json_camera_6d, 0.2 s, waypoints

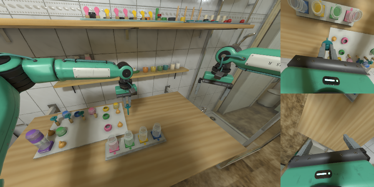R 377 7 516, 0 83 55, -87 -27 41, 110. L -77 64 561, 0 83 55, -96 15 -24, 14. Base. Camera 1459, 0 -83 -55
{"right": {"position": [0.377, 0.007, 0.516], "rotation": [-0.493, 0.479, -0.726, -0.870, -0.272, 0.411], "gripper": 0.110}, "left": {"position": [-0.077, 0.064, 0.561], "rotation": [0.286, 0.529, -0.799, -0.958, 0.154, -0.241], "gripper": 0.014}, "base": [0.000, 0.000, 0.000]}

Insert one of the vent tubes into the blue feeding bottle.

{"right": {"position": [0.377, 0.007, 0.516], "rotation": [-0.493, 0.480, -0.726, -0.870, -0.272, 0.411], "gripper": 0.110}, "left": {"position": [-0.029, 0.067, 0.543], "rotation": [0.285, 0.527, -0.801, -0.958, 0.156, -0.239], "gripper": 0.007}, "base": [0.000, 0.000, 0.000]}
